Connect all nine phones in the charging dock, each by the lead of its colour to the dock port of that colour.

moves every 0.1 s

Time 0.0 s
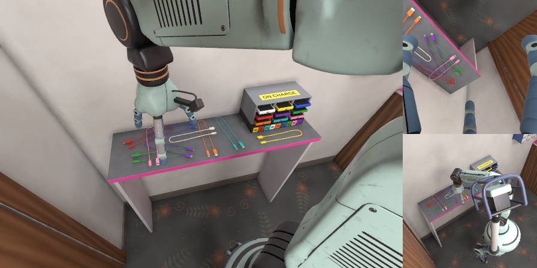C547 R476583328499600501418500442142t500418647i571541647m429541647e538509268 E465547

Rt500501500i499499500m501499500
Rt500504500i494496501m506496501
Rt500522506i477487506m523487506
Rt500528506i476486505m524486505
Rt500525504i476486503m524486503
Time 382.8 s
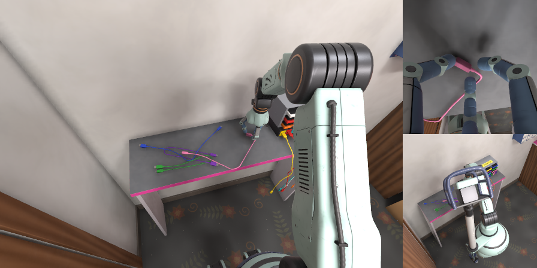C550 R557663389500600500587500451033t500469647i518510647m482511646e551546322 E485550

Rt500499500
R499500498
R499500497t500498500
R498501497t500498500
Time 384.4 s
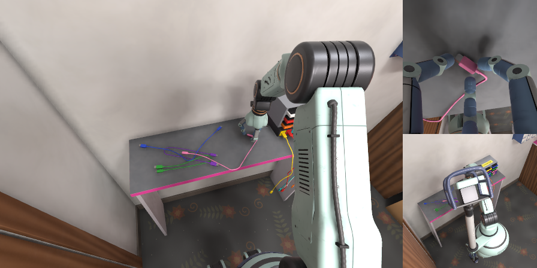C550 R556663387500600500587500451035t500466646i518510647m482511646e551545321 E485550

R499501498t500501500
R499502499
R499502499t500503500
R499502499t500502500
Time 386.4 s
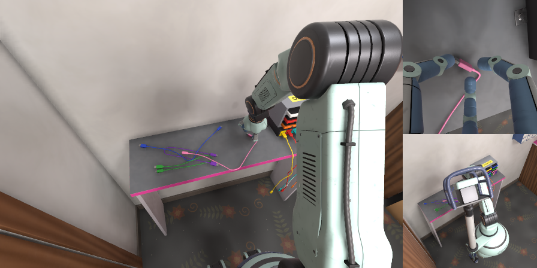C550 R557659387517594530587500451034t500468646i518510647m482511646e546535312 E485550

hold
Ri497498500m503498500
hold
Ri497499500
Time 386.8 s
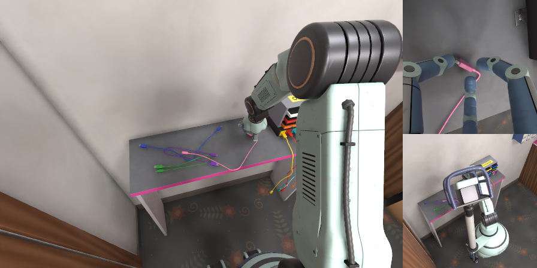C550 R557659387517594530587500451031t500468646i517509647m484510646e546535312 E485550

hold
hold
hold
hold
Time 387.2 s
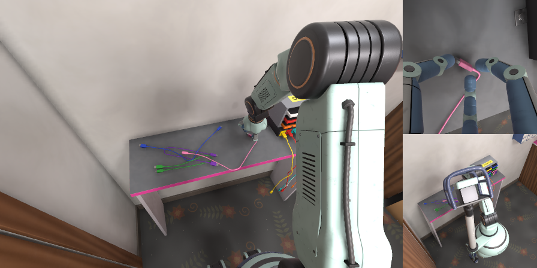C550 R557659387517594530587500451029t500468646i515509647m485509646e546535312 E485550

hold
hold
R504502498501508501500
R508504497501514501500
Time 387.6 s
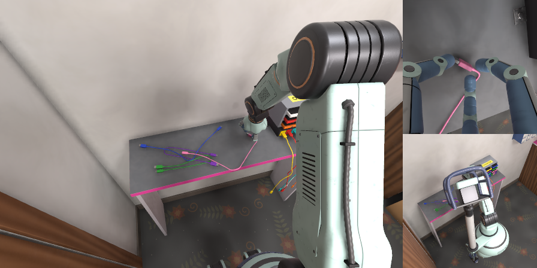C550 R558659387518594529585501447029t500468646i515509647m485509646e546535312 E485550

R506506498501510501500
R502506499
R500505500500501500500
R499504500
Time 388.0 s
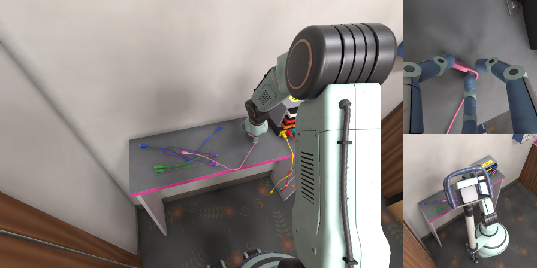C550 R559662386519594528580502439029t500468646i515509647m485509646e546536314 E485550

R499504500
R500503500
R500502500t500500501
Rt500501501
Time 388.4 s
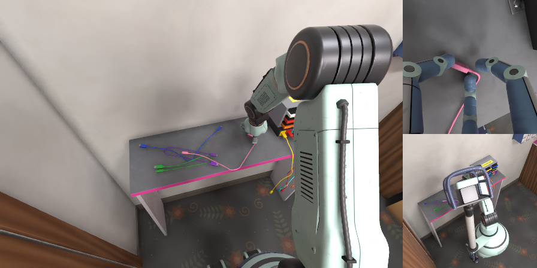C550 R559663387519594529579502439029t500468646i515509647m485509646e546537314 E485550

hold
Rt500502500
hold
R501502499498500501500
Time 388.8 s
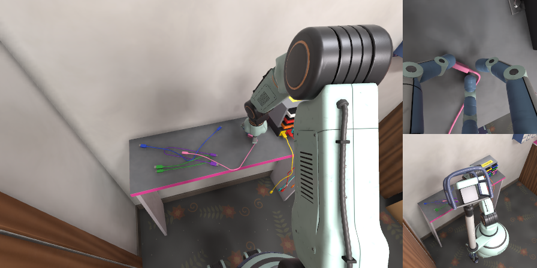C550 R559663387519594529579502439028t500469647i515509647m485509646e546537314 E485550

R501501499494500503500t500500499
R501501499491500505500t500499499
R500501499490500506500t500498499
R499501499490500507500t500498500
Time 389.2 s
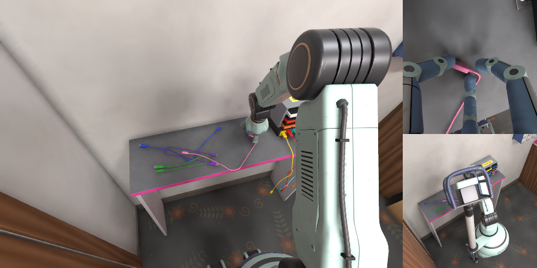C550 R559663386513597518579501439029t500468646i515509647m485509646e548539316 E485550

R499501499490500507500t500499501
R499501499490500507500
R500500500491500506500t500501501
R500500500492499506500
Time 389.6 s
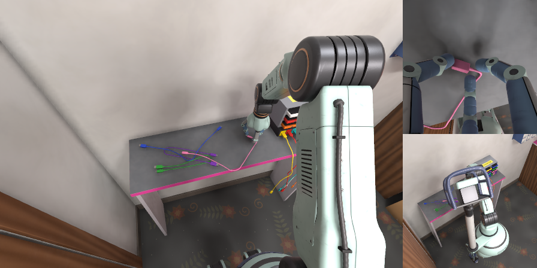C550 R558663385503600504579500439029t500467647i515509647m485509646e551543319 E485550

hold
R500500500
hold
hold
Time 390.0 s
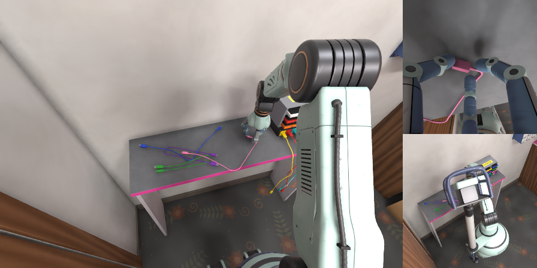C550 R558663385500600500580500439029t500468647i515509647m485509646e552544320 E485550

R500497500
R501494501
R500494501504495497500
R499496500508490495500
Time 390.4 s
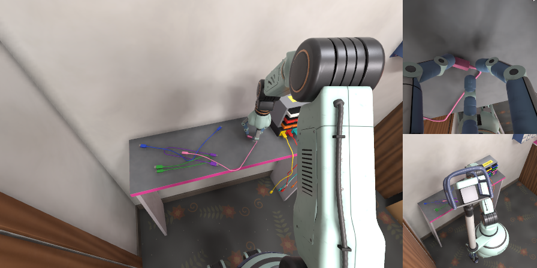C550 R558661385501600503581500442029t500468647i515509647m485509646e551542319 E485550

R499496500510488494500
R500497500509489494500
R500498500505493496500
R500499500
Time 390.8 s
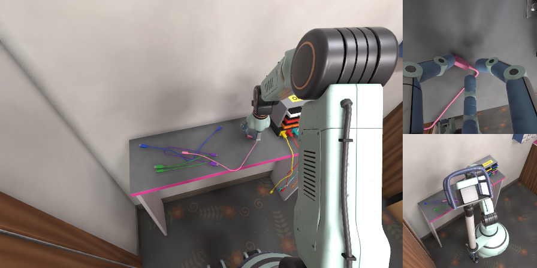C550 R558660386508599515589500455029t500468647i515509647m485509646e549538315 E485550

hold
hold
hold
hold
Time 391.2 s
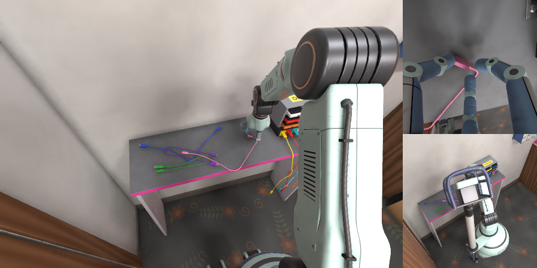C550 R558660386508599515589500455029t500468647i515509647m485509646e549538315 E485550

hold
hold
hold
hold
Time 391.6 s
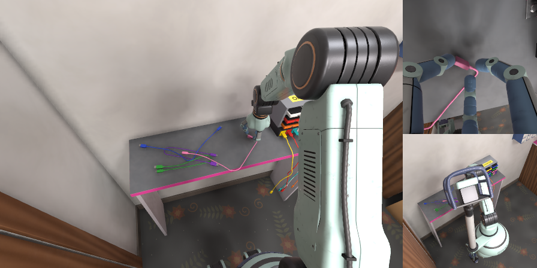C550 R558660386508599515589500455029t500468647i515509647m485509646e549538315 E485550

R499501499501504501500
R498502499501508501500
R499503499500506500500
R500505499
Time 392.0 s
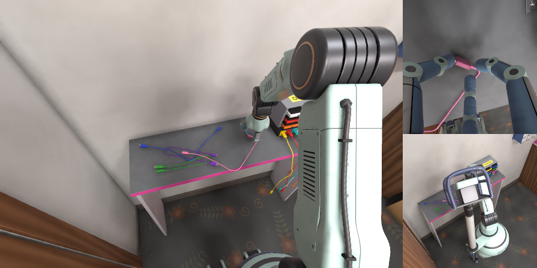C550 R558661385508599515586501448029t500468647i515509647m485509646e549538315 E485550

R500505500
R500504500
R500504500
R500504500t500500499
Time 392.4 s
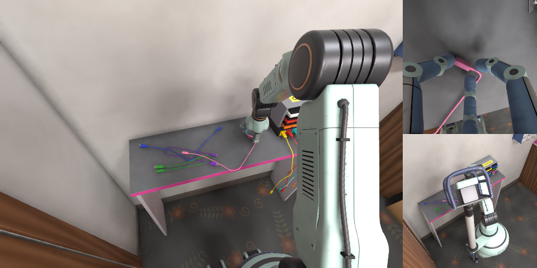C550 R558662386509598515585501448029t500468647i515509647m485509646e549539316 E485550

hold
Rt500501499
R500501499t500502499
Rt500503500
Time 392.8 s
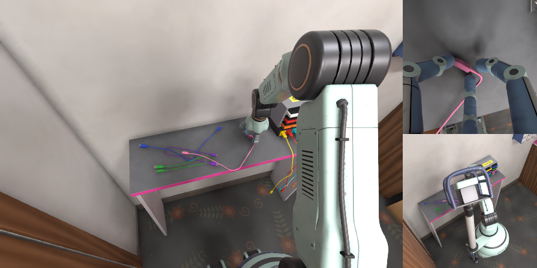C550 R558663385508598515585501448029t500468646i515509647m485509646e549539316 E485550

hold
R500501500498500501500t500503501
R501501501493500504500t500501501
R501501501489500506500t500500502
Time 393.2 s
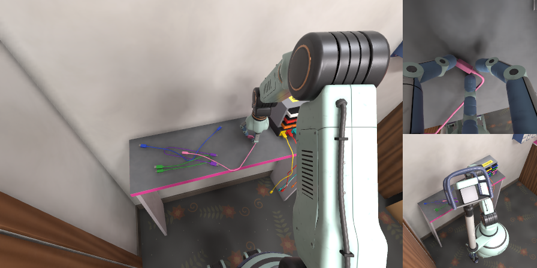C550 R558663385506599511585501448027t500470647i515509647m485509646e550540318 E485550

R501501501488500507500t500498501
R500502501488500508500t500496501
R500502500488500508500t500495500
R500501500488500507500t500495499
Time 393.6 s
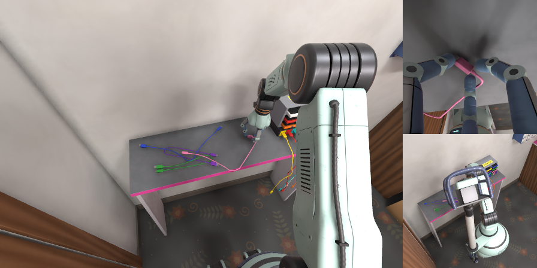C550 R558663385495600493585501448029t500467647i515509647m485509646e553547322 E485550

R500501501489500506500t500496498
R500501501492500505500t500500498
R500500500496500503500t500503499
Rt500503501
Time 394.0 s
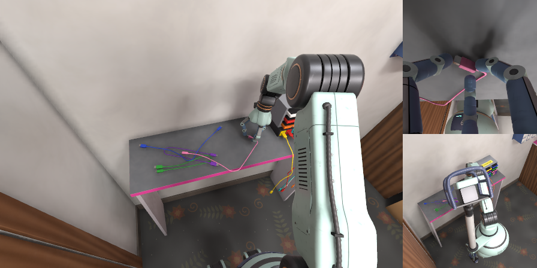C550 R557663385488597481585501448030t500465645i515509647m485509646e555553326 E485550

R500500500
Rt500501501
Rt500501500
hold
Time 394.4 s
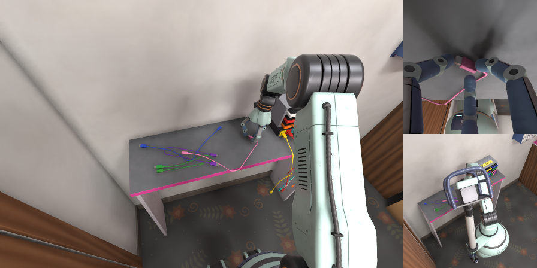C550 R557663385488597481585501448029t500467647i515509647m485509646e556553326 E485550

hold
R500494500
R501488500
R505490497505501497500
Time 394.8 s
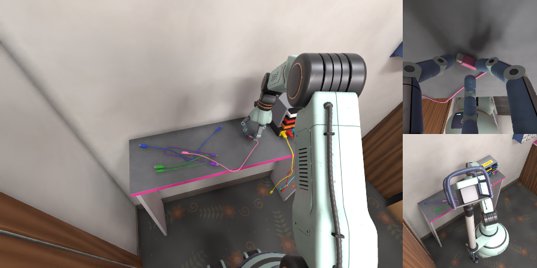C550 R558661385488597481585501448029t500468646i515509647m485509646e556552325 E485550

R509495495510501493500
R510498493512501491500
R510499494512502492500
R507501497508501495500
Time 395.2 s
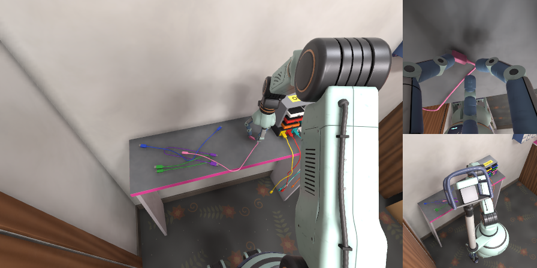C550 R562660383498600498584500446029t500468646i515509647m485509646e554542318 E485550

R503503499
R500505500
R500504500
R500503500
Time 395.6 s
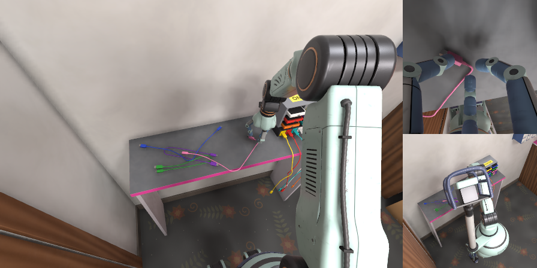C550 R563661383500600500584500446029t500468646i515509647m485509646e554542318 E485550

R500503499
R499503498
Rt500501501
R499502497
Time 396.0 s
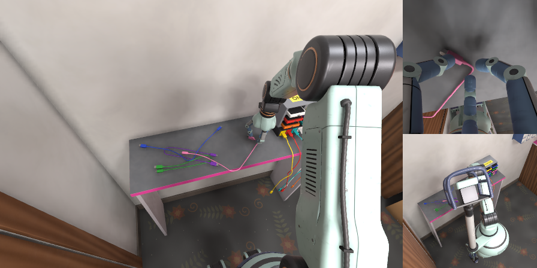C550 R563662382500600501584501446028t500469646i515509647m485509646e554542318 E485550

R498503497
Rt500499501
Rt500498501
R500503499t500496501
Rt500494501
Rt500493501
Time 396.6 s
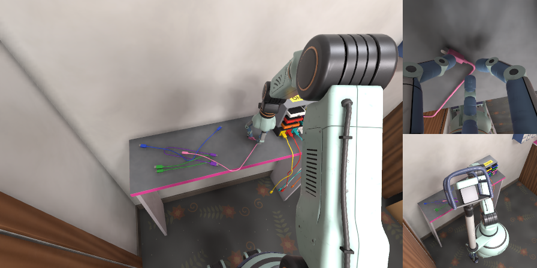C550 R562661382499600501584501446029t500468647i515509647m485509646e554541318 E485550

R500502499t500493501
R500500499
R500497500t500498501
R501496503t500503500
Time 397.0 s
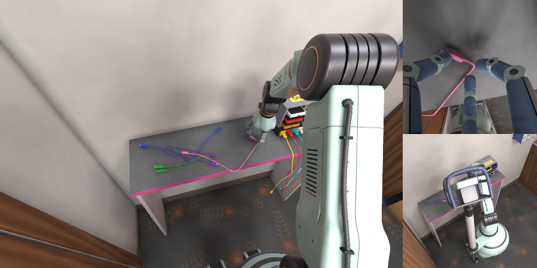C550 R562661382500600500584500446032t500463647i515509647m485509646e554541317 E485550

R503497505
R504500506t500503499
R504501505
R502501503t500501500
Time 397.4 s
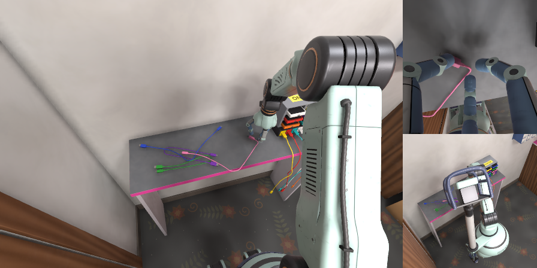C550 R564660384500600500584500446029t500467647i515509647m485509646e554542318 E485550

hold
R500500500
hold
hold
